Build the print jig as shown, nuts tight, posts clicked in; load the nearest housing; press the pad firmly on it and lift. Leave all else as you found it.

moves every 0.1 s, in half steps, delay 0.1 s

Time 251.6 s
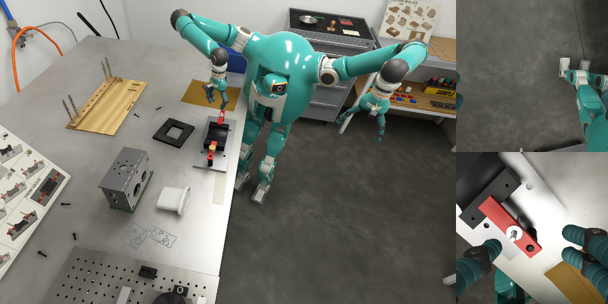C549 R502693493500600500431500573056t500463646i512536646m488536646e457626551 L633657422500600500414500550126t500575645i512426647m488426647e681608479

hold
R476502515498518501500t500505500i500495500m500495500
R450506530498536501500
R426510542498552501500t500505499
R412512550497562502500t500504499
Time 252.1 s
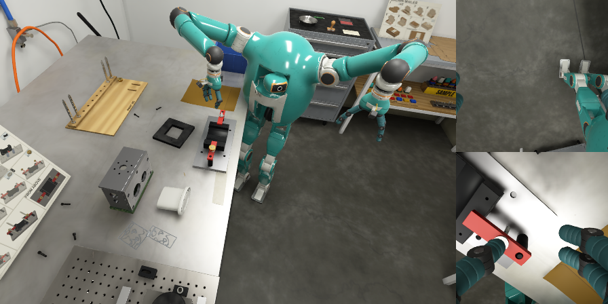C549 R495694497499600499446501584048t500467646i512532646m488532646e455627557 L633657422500600500414500550126t500575645i512426647m488426647e681608479

R407510553498566504500t500511498i500492499m500493499
R410510554498566504500t500502500i500498500m500498500
R407512553498566504500t500498501i500500501m500500501
R407510553495566504500i500503501m500502501
R407510553495566504500i500502500
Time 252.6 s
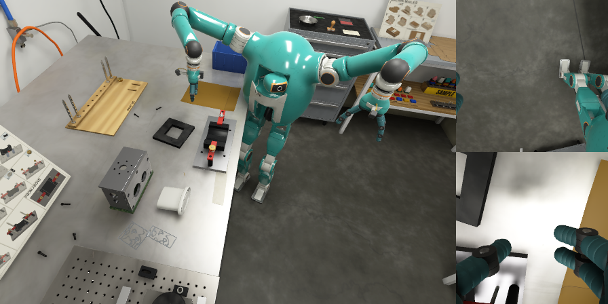C549 R469697512496600498506502600041t500471645i512529647m488529647e452629582 L633657422500600500414500550126t500575645i512426647m488426647e681608479

R407512553495566504500
R407512553494568502500
R409510552494566502500
R407510553494566502500
R407510553494566502500
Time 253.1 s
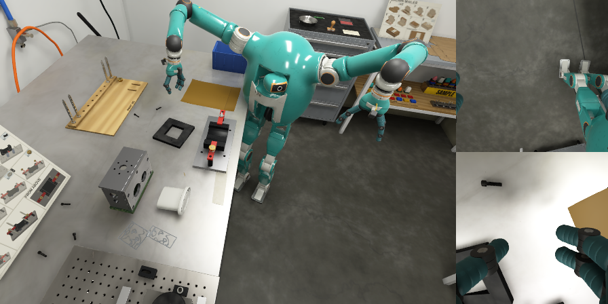C549 R444700527492600496564508577043t500469646i512530646m488530647e455631601 L633657422500600500414500550126t500575645i512426647m488426647e681608479

R408510550492566503500
R408510550492566503500
R407512553491566502500
R407512553491566502500
R407510553490566503500
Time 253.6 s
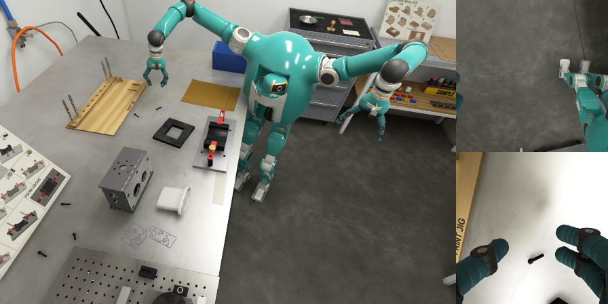C549 R418703542488599495596513523043t500469646i512530646m488530647e459632609 L633657422500600500414500550126t500575645i512426647m488426647e681608479

R407510553488566501500
R409510552488564501500
R409510552490564500500
R407510553490566500500
R407512553488566501500
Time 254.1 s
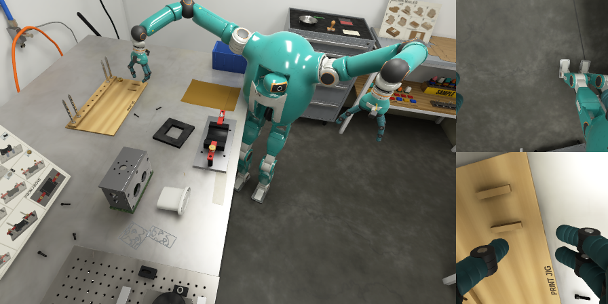C549 R393706557484599494591512461043t500469646i512530646m488530647e458633609 L633657422500600500414500550126t500575645i512426647m488426647e681608479

R407512553487564502500e482512461
R409510552486564501500e479514451
R422504542488556501500
R434508539493546500500
R439510535493542500500
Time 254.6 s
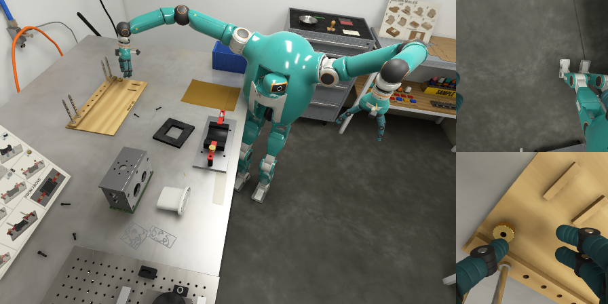C549 R370708570481598493555504416043t500469646i512530646m488530647e452638597 L633657422500600500414500550126t500575645i512426647m488426647e681608479

R455524526494532502500
R472536516497520502500
R484526509
R494510502
R498502501500500500500
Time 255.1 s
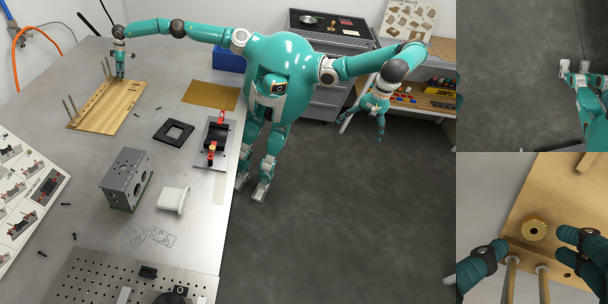C549 R361714576478597493536501407043t500469646i512530646m488530647e448650585 L633657422500600500414500550126t500575645i512426647m488426647e681608479

hold
R500500500
R500500500
R499514498
R499528496500502500500
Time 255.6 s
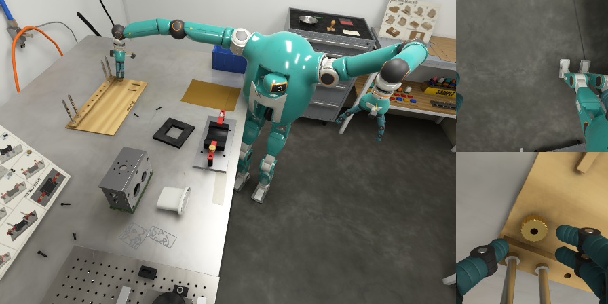C549 R361715576479597493536501407043t500469646i512530646m488530647e448651584 L633657422500600500414500550126t500575645i512426647m488426647e681608479

R499534496
R500534497
R500522500
hold
hold
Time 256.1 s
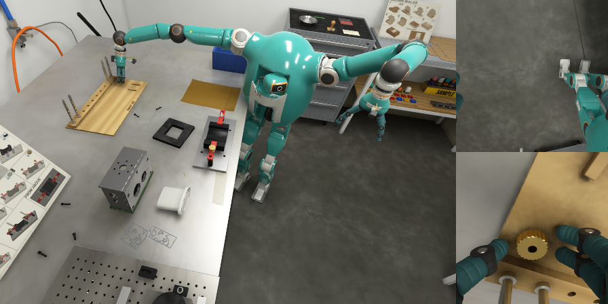C549 R361722575478597493536501407043t500469646i512530646m488530647e448655583 L633657422500600500414500550126t500575645i512426647m488426647e681608479

hold
Rt500505500i500496501m500495500
hold
Rt500505500i500495500m500495500
Rt500505500i500495500m500495500
R498504501501500502500t500505500i500494500m500495500
Rt500505500m500495500
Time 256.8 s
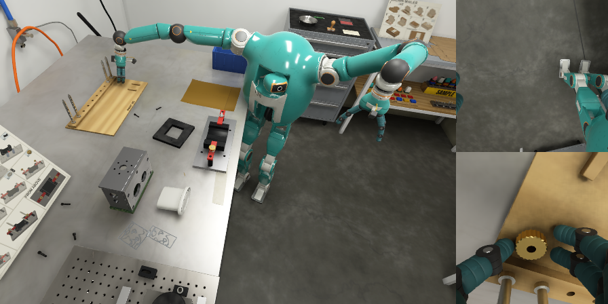C549 R361722575479597493536501407033t500475646i512527647m488524647e448655583 L633657422500600500414500550126t500575645i512426647m488426647e681608479

Rt500505500i500495500m500495500
Rt500505500i500494500m500495500
Rt500500499m500499500
Ri500494500
Ri500494500
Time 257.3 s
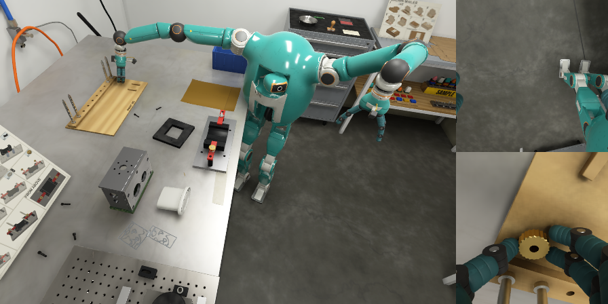C549 R361721575478597493536501407025t500479646i512523647m488520647e448654584 L633657422500600500414500550126t500575645i512426647m488426647e681608479

Rm500500499
Rt500499500i500494499
R498504504i500494500
Ri500499500
Rt500504499i500497499m500497499
Rt500508498i500494498m500494499
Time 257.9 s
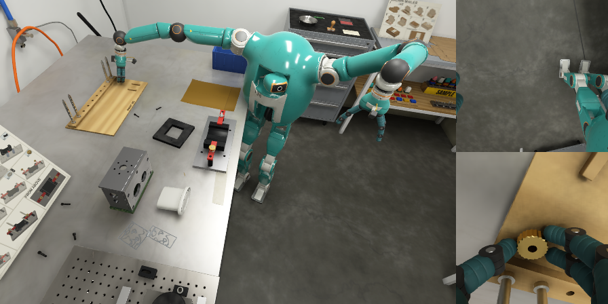C549 R361722575478597493536501407024t500478645i512519647m488519646e448654584 L633657422500600500414500550126t500575645i512426647m488426647e681608479

Rt500511497i500491497m500492498
hold
Ri500491498m500492498
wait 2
R498492501
R498480501
R498466501t500508498i500493498m500494498
R500462500t500506498i500494498m500495498
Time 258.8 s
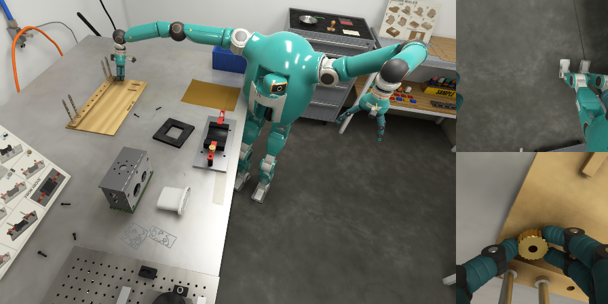C549 R361719575478597493536501407021t500480645i512518647m488518646e448653584 L633657422500600499414500550126t500575645i512426647m488426647e681608479

R502474499t500507498
Rt500509497i500493498m500494498
Rt500510497m500493498
Rt500510496i500492497
R502498499500498500500
R517496490500488500500
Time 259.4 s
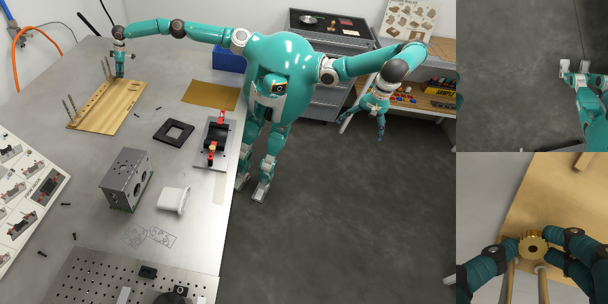C549 R361715575478597493536501407021t500480645i512518647m488518646e448650585 L633657422500600500414500550126t500575645i512426647m488426647e681608479

R536494481500476500500m500492498
R554490473500464500500
R572488462500452500500
R583486454500442500500
R589486449500438500500
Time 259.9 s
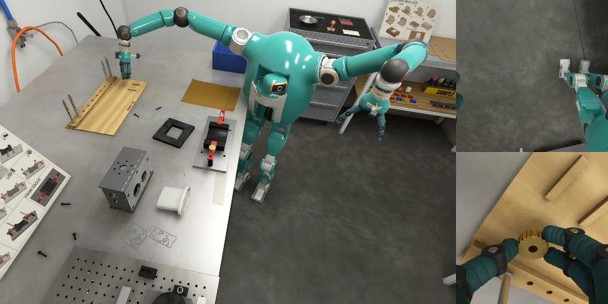C549 R372713569480597488559502419021t500480645i512518647m488518646e452639599 L633657422500600500414500550126t500575645i512426647m488426647e681608479

R592486450500438497500
R592486450500438497500
R591486448500438497500
R591486448500438497500
R589486449499438498500
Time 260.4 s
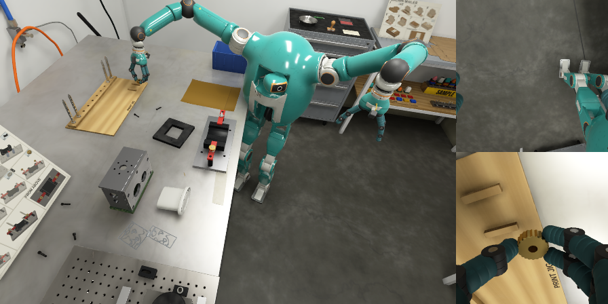C549 R397709554491598480594502466021t500480645i512518647m488518646e459633611 L633657422500600500414500550126t500575645i512426647m488426647e681608479

R589486449500436500500
R589486449500436500500
R591486448502438499500
R591486448502438499500
R591486448500438497500
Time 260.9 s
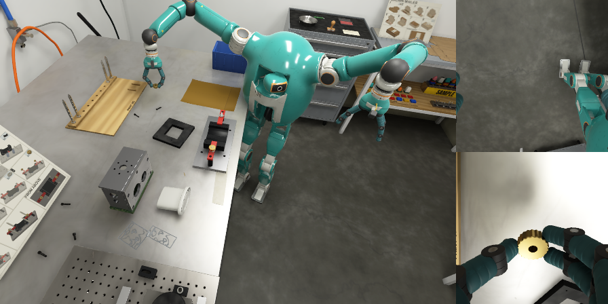C549 R422705540503598479597502524021t500480645i512518647m488518646e460632612 L633657422500600500414500550126t500575645i512426647m488426647e681608479

R589486449499438498500
R591486448500438500500
R591486448500438500500
R590486446502438499500e483496450
R590486446502438499500e486490441
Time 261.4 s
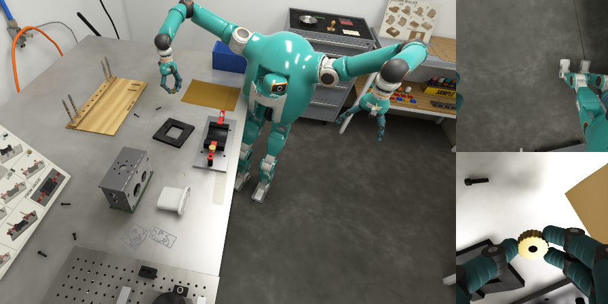C549 R447702525514598485566502575021t500480645i512518647m488518647e457633605 L633657422500600500414500550126t500575645i512426647m488426647e681608479

R590484446500438500500
R591490448502438499500
R591484448499440498500
R591486448499440498500
R591486448500438500500
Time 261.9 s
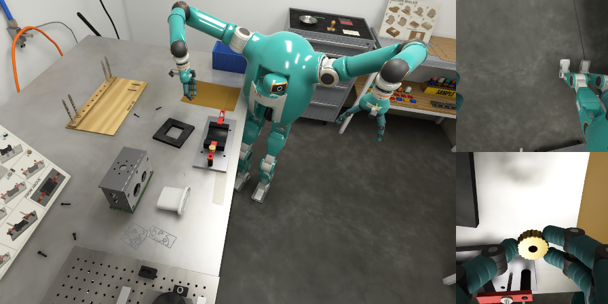C549 R472698510520598496514501599021t500480645i512518647m488518647e452631586 L633657422500600499414500550126t500575645i512426647m488426647e681608479

R593484447500438500500e504492398
R593484447500438500500e513488393
R591486448500438500500e522490392
R589488449499440498500e529496394
R575496457499450498500e529500411
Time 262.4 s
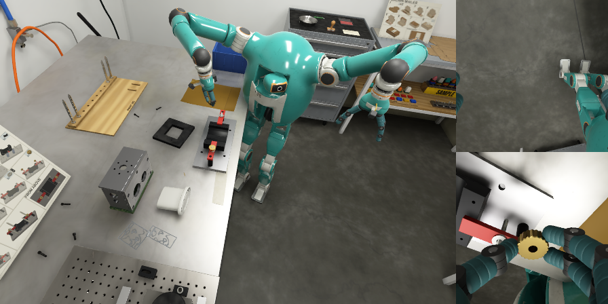C549 R497694496518598509456500590021t500480645i512518647m488518647e454629558 L633657422500600500414500550126t500575645i512426647m488426647e681608479

R542520476500472500500
R516528491500488500500
R504518499
R500506500499500498500t500509497m500491497
R500500500
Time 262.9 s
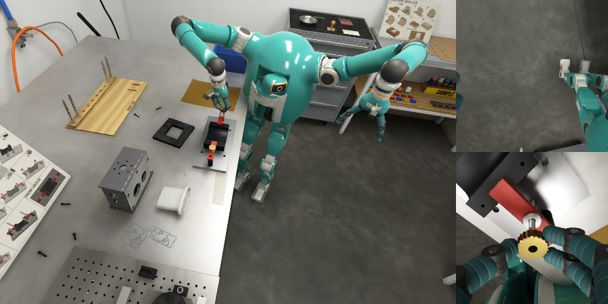C549 R508697490516598513434501575021t500480645i512518647m488518647e458630544 L633657422500600500414500550126t500575645i512426647m488426647e681608479

hold
R500502500
R499508498504502502500
R499514498507502502500
R500514497506500501500
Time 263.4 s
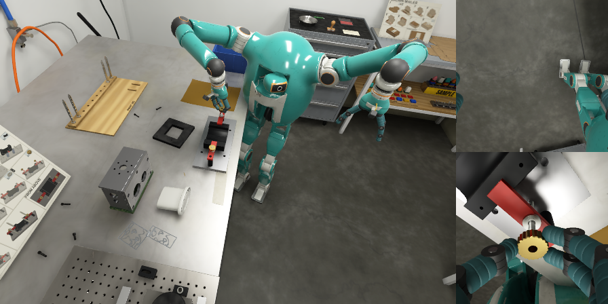C549 R508698490516598514435499576021t500480645i512518647m488518646e458631543 L633657422500600500414500550126t500575645i512426647m488426647e681608479

R499514498
R500514500
R501514502
R500514500
R500512500500508500500
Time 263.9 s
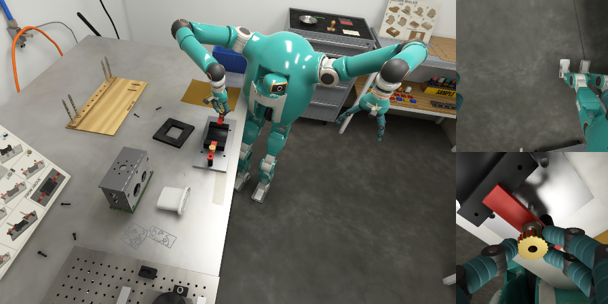C549 R508702490515597516435498576021t500480645i512518647m488518646e459633541 L633657422500600500414500550126t500575645i512426647m488426647e681608479

R500506500500522500500
R498502501500532500500
R498502501500536500500
R500502500500538500500
R500502500500538500500
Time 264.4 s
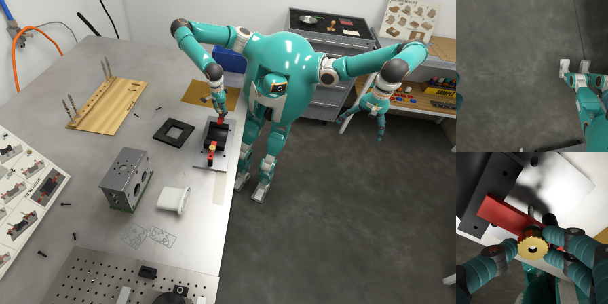C549 R508703490519597512455498589021t500480645i512517646m488518646e457633544 L633657422500600500414500550126t500575645i512426647m488426647e681608479

R498500501500538500500e497490517
R500502500500536500500
R500502500500530500500
hold
R499500498500504500500
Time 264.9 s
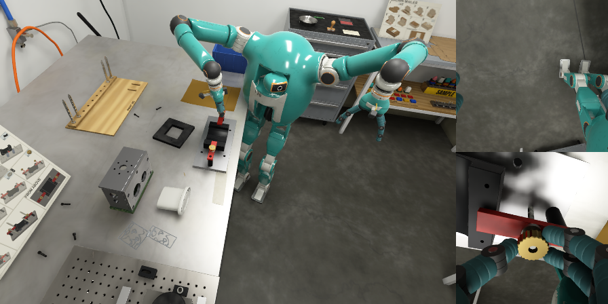C549 R507703490522597505485498599021t500480645i512518646m488518646e456632548 L633657422500600500414500550126t500575645i512426647m488426647e681608479

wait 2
R500502500t500505498i500496499m500495498
Rt500501500i500499500m500499500
Rt500499500i500501500m500501500
Rt500497500i500503500m500503500
Rt500496500i500504500m500504500
Rt500493500i500509500m500508500
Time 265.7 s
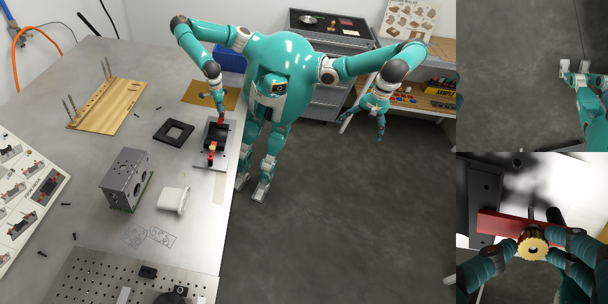C549 R507704490522597505485498599026t500477645i512520647m488520647e456632548 L633657422500600500414500550126t500575645i512426647m488426647e681608479

Rt500489500i500512500m500512500
Rt500492500i500510500
Rt500495500
hold
R500500500500500503500
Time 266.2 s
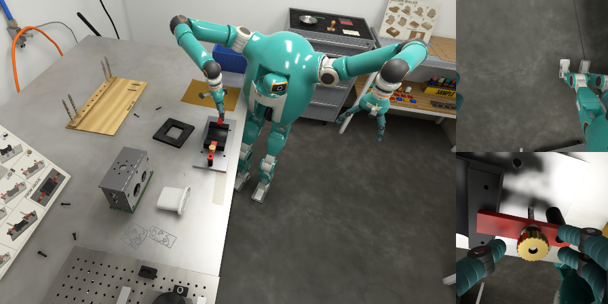C549 R507704490522597505485498599048t500467645i512532647m488532647e456632548 L633657422500600500414500550126t500575645i512426647m488426647e681608479

R501500504498500507500
R502500509495500511500
R500498510495500514500
R500498510496500515500
R500500510498502514500
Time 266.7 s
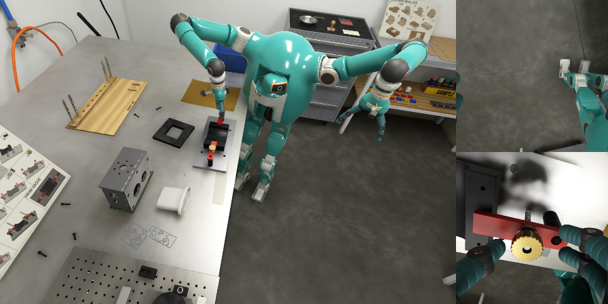C549 R507703491513599502485500599049t500467645i512532647m488533647e457630549 L633657422500600500414500550126t500575645i512426647m488426647e681608479

R500500510498502514500
R500500510496500515500
R494500512497498512500
R480500510499494508500
R469500513500490503500
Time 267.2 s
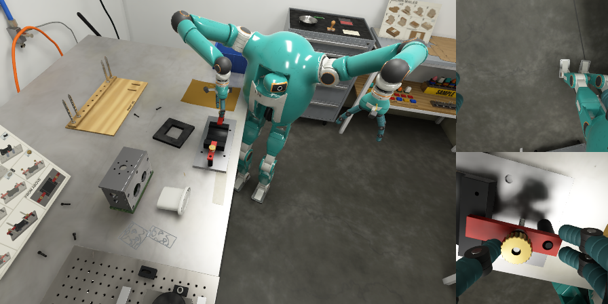C549 R506703494501600499485501599053t500463646i512532647m488533647e458627548 L633657422500600500414500550126t500575645i512426647m488426647e681608479

R471500519500488500500t500504500
R479500525500488500500t500505500
R489502528501488502500t500506500
R501502529501488502500t500507500
R513502528502488499500t500506499e498492511
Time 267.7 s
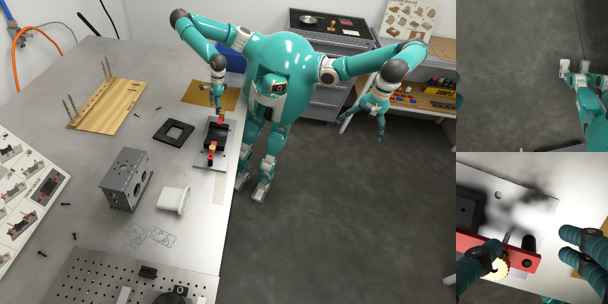C549 R501703499499600499475501597051t500465646i512532647m488533647e455627555 L633657422500600500414500550126t500575645i512426647m488426647e681608479

R524500522502486499500t500503499
R532500514502486499500
R533498501499486498500t500496501
R529500489499488498500t500495501
R522500479500488500500t500493501
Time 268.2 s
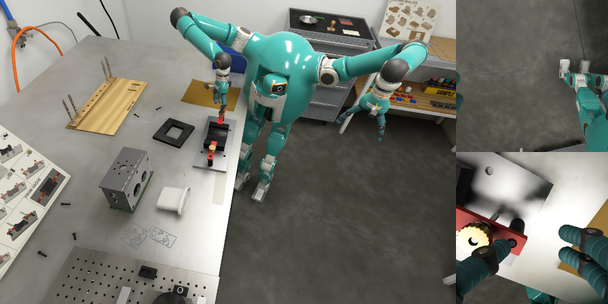C549 R507703503500600499464501593044t500472645i512532647m488533647e456626555 L633657422500600499414500550126t500575645i512426647m488426647e682608479

R513500473500488500500t500492501
R502500466500488500500t500490502
R490500463500490500500t500489502
R478500464500490500500t500490501
R467502472500490500500
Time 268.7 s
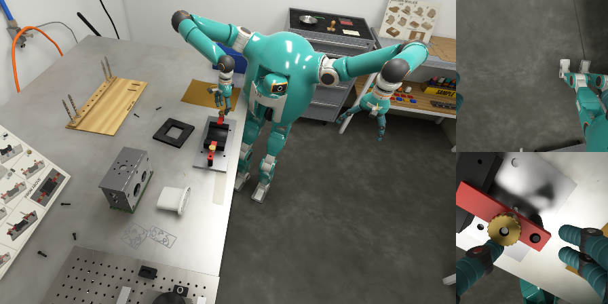C549 R509703496500600500454500589054t500462646i512532647m488533647e458626548 L633657422500600499414500550126t500575645i512426647m488426647e682608479

R465502483499490498500
R466500495497490500500t500502500
R471498504498490501500t500504500
R475500513501490502500t500505500
R483502520500488500500t500506499
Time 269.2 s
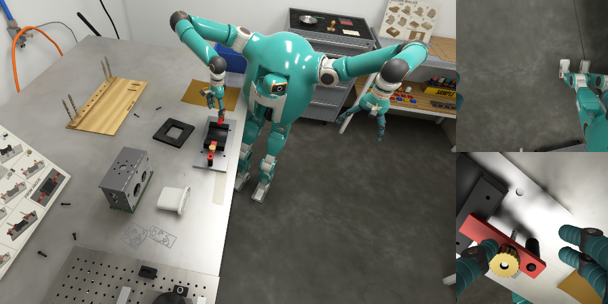C549 R500703494500600499445501584056t500460646i512532647m488533647e456628551 L633657422500600499414500550126t500575645i512426647m488426647e681608479

R492502526500488500500t500507499
R503500530502488499500t500508499
R517500530502486499500t500507499e501492512
R529500526502486499500t500504500
R531500512500486500500
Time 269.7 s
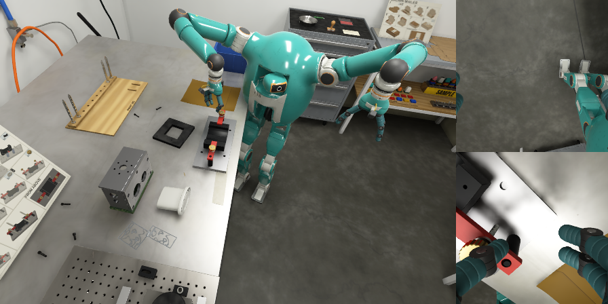C549 R499703500500600499437501578045t500471644i512532647m488533647e454628557 L633657422500600499414500550126t500575645i512426647m488426647e681608479

R530504500500486500500t500497501
R527502490500488500500t500495501
R523500481500488500500t500492501
R515500469500488500500t500490502
R504500462500490500500t500488502
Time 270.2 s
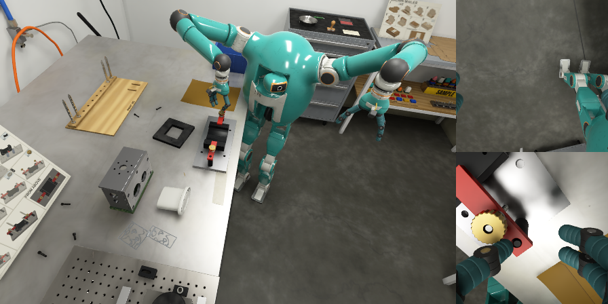C549 R506704500500600500428500569043t500473644i512532647m488533647e456628553 L633657422500600499414500550126t500575645i512426647m488426647e681608479

R490500460498490501500t500488502
R477500462498490501500
R471500471500490500500t500499500
R471500484499490498500t500502499
R471500494500490500500t500503499
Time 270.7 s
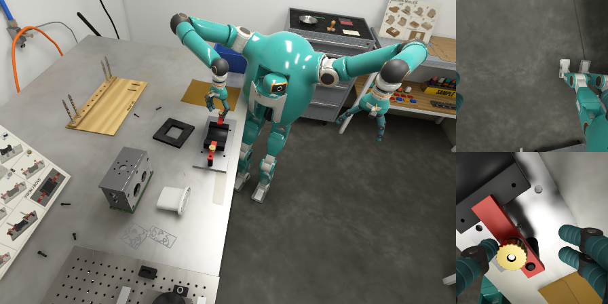C549 R502704491500600500421500561056t500459646i512532647m488533647e457629548 L633657422500600500414500550126t500575645i512426647m488426647e681608479

R472500503500490500500t500505499
R475500513500490500500t500506499
R482500523500488500500t500507499
R493500530500488500500t500508499
R506500532500488500500t500507500
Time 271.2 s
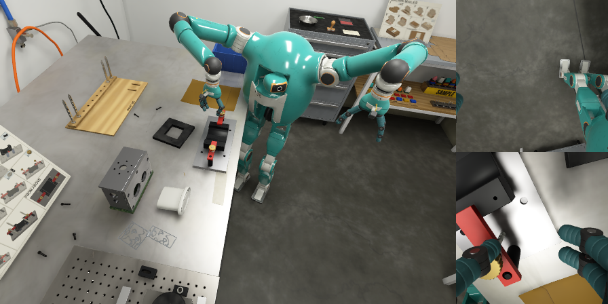C549 R495704493500600499416501554052t500463645i512532647m488533647e455630553 L633657422500600500414500550126t500575645i512426647m488426647e681608479

R519500533500486500500e499490513
R525500524500486500500
R528502511502486499500t500497501
R529500499502488499500t500495501
R528500487500488500500t500493501
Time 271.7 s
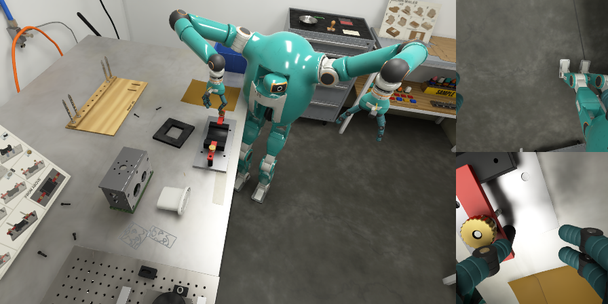C549 R500704499500600500410500544043t500473645i512532647m488533647e454629556 L633657422500600499414500550126t500575645i512426647m488426647e681608479

R525500477498488501500t500491501
R517500465498490501500t500490501
R508498464498492501500t500490501
Rt500494500
Rt500499500
